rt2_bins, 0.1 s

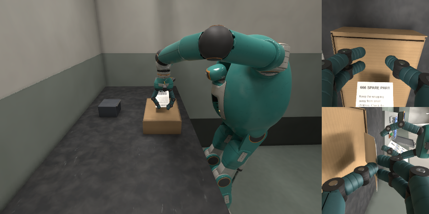R 436 -41 172, 4 95 -32, 0 32 95, 0, tips 0 -5 144, 12 9 146, -12 8 146. L 439 126 152, -1 0 -100, 100 -4 -1, 28, tips 0 23 146, 12 -22 147, -12 -22 147. Base. Camera 486 882 495, -4 -91 -42, -100 4 1

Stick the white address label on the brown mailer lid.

0 128 128 123 128 128 128 255 128 128 128 128 128 128 128 128 128 128 124 126 128 128 128 197 128 128 128 128 128 128 128 128 128 128 128 128
